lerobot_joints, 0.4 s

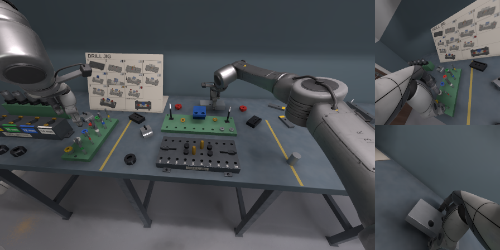R joints 89 29 -85 40 -98 51 -148, 860 -74 23, 0 0 -100, 100 6 0, 42, tips 12 10 134, 16 90 135, 7 47 80, -11 44 71. L joints 121 99 -101 127 -100 92 -87, 461 379 192, 0 0 -100, -71 -70 0, 15, tips 15 -28 134, 16 -73 135, 7 -47 80, -11 -43 71. Torso joints 616. Base. Head 5 40. Camera 140 9 464, 76 7 -65, 9 -100 0
{"right_j1.pos": 89.3, "right_j2.pos": 28.9, "right_j3.pos": -84.8, "right_j4.pos": 40.1, "right_j5.pos": -97.8, "right_j6.pos": 51.3, "right_j7.pos": -148.3, "right_grip.pos": 41, "right_thumb_x.pos": 12.0, "right_thumb_y.pos": 10.1, "right_thumb_z.pos": 133.8, "right_index_x.pos": 16.0, "right_index_y.pos": 90.1, "right_index_z.pos": 134.9, "right_middle_x.pos": 6.6, "right_middle_y.pos": 46.8, "right_middle_z.pos": 79.8, "right_ring_x.pos": -11.3, "right_ring_y.pos": 43.8, "right_ring_z.pos": 71.2, "left_j1.pos": 120.8, "left_j2.pos": 98.8, "left_j3.pos": -100.9, "left_j4.pos": 127.4, "left_j5.pos": -100.1, "left_j6.pos": 91.8, "left_j7.pos": -87.4, "left_grip.pos": 15, "left_thumb_x.pos": 14.9, "left_thumb_y.pos": -28.4, "left_thumb_z.pos": 134.4, "left_index_x.pos": 15.9, "left_index_y.pos": -72.8, "left_index_z.pos": 135.4, "left_middle_x.pos": 7.2, "left_middle_y.pos": -46.9, "left_middle_z.pos": 79.6, "left_ring_x.pos": -10.6, "left_ring_y.pos": -43.4, "left_ring_z.pos": 71.4, "t1.pos": 615.5, "forward.pos": 0.0, "left.pos": 0.0, "turn_left.pos": 0.0, "pan.pos": 5.0, "tilt.pos": 40.1}

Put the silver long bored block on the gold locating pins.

{"right_j1.pos": 89.3, "right_j2.pos": 29.0, "right_j3.pos": -84.8, "right_j4.pos": 40.2, "right_j5.pos": -97.8, "right_j6.pos": 51.3, "right_j7.pos": -148.3, "right_grip.pos": 33, "right_thumb_x.pos": 12.5, "right_thumb_y.pos": 15.4, "right_thumb_z.pos": 133.8, "right_index_x.pos": 15.9, "right_index_y.pos": 86.0, "right_index_z.pos": 135.5, "right_middle_x.pos": 7.1, "right_middle_y.pos": 46.9, "right_middle_z.pos": 79.2, "right_ring_x.pos": -11.2, "right_ring_y.pos": 43.8, "right_ring_z.pos": 71.2, "left_j1.pos": 120.8, "left_j2.pos": 98.9, "left_j3.pos": -100.9, "left_j4.pos": 127.4, "left_j5.pos": -100.0, "left_j6.pos": 91.8, "left_j7.pos": -87.4, "left_grip.pos": 14, "left_thumb_x.pos": 14.6, "left_thumb_y.pos": -28.0, "left_thumb_z.pos": 134.3, "left_index_x.pos": 15.8, "left_index_y.pos": -72.3, "left_index_z.pos": 135.3, "left_middle_x.pos": 7.1, "left_middle_y.pos": -46.2, "left_middle_z.pos": 79.2, "left_ring_x.pos": -10.6, "left_ring_y.pos": -43.4, "left_ring_z.pos": 71.5, "t1.pos": 615.5, "forward.pos": 0.0, "left.pos": 0.0, "turn_left.pos": 0.0, "pan.pos": 4.9, "tilt.pos": 40.1}
